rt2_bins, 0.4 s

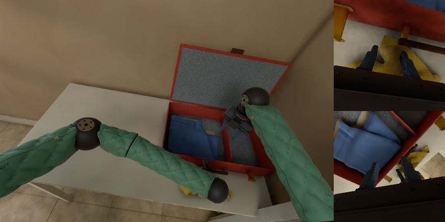R 805 -525 257, 0 0 -100, -49 -87 0, 50. L 656 -481 46, 48 9 -88, 18 -98 0, 50. Base. Camera 357 -304 799, 64 10 -76, 30 -95 12

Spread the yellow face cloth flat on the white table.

0 128 128 128 128 128 128 140 134 129 114 129 125 128 139 128 128 128
